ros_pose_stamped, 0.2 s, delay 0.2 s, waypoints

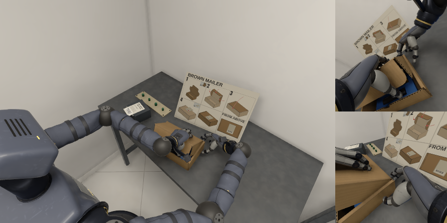R 636 -222 59, -36 57 -74, 85 53 0, 59, tips 15 10 124, 24 84 125, 6 84 125, -10 40 66, -21 40 59. L 556 -155 108, 27 -1 -96, -96 2 -27, 96, tips 15 8 124, 21 -104 125, 4 -104 125, -13 -101 121, -28 -99 105. Base. Camera 98 -386 865, 57 41 -71, 58 -82 -1
right_pose: {position: {x: 0.6365, y: -0.2223, z: 0.0592}, orientation: {x: -0.449, y: -0.816, z: -0.177, w: 0.318}}
right_gripper: {position: 0.0587}
right_thumb: {thumb_x: 0.0152, thumb_y: 0.0102, thumb_z: 0.1244}
right_index: {index_x: 0.0241, index_y: 0.0840, index_z: 0.1255}
right_middle: {middle_x: 0.0060, middle_y: 0.0839, middle_z: 0.1251}
right_ring: {ring_x: -0.0099, ring_y: 0.0399, ring_z: 0.0663}
right_little: {little_x: -0.0211, little_y: 0.0395, little_z: 0.0592}
left_pose: {position: {x: 0.5563, y: -0.1549, z: 0.1081}, orientation: {x: -0.693, y: 0.707, z: -0.100, w: 0.094}}
left_gripper: {position: 0.0960}
left_thumb: {thumb_x: 0.0151, thumb_y: 0.0083, thumb_z: 0.1242}
left_index: {index_x: 0.0205, index_y: -0.1043, index_z: 0.1246}
left_middle: {middle_x: 0.0038, middle_y: -0.1044, middle_z: 0.1248}
left_ring: {ring_x: -0.0127, ring_y: -0.1015, ring_z: 0.1209}
left_little: {little_x: -0.0276, little_y: -0.0985, little_z: 0.1054}
base: {forward: 0.0000, left: 0.0000, turn_left: 0.000}

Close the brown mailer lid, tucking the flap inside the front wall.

right_pose: {position: {x: 0.6368, y: -0.2219, z: 0.0583}, orientation: {x: -0.445, y: -0.818, z: -0.176, w: 0.319}}
right_gripper: {position: 0.0582}
right_thumb: {thumb_x: 0.0154, thumb_y: 0.0104, thumb_z: 0.1243}
right_index: {index_x: 0.0231, index_y: 0.0810, index_z: 0.1245}
right_middle: {middle_x: 0.0060, middle_y: 0.0836, middle_z: 0.1251}
right_ring: {ring_x: -0.0103, ring_y: 0.0398, ring_z: 0.0659}
right_little: {little_x: -0.0216, little_y: 0.0395, little_z: 0.0592}
left_pose: {position: {x: 0.5562, y: -0.1546, z: 0.0975}, orientation: {x: -0.698, y: 0.712, z: -0.061, w: 0.059}}
left_gripper: {position: 0.0825}
left_thumb: {thumb_x: 0.0152, thumb_y: 0.0060, thumb_z: 0.1246}
left_index: {index_x: 0.0205, index_y: -0.1004, index_z: 0.1258}
left_middle: {middle_x: 0.0039, middle_y: -0.1017, middle_z: 0.1258}
left_ring: {ring_x: -0.0127, ring_y: -0.0993, ring_z: 0.1219}
left_little: {little_x: -0.0275, little_y: -0.0980, little_z: 0.1056}
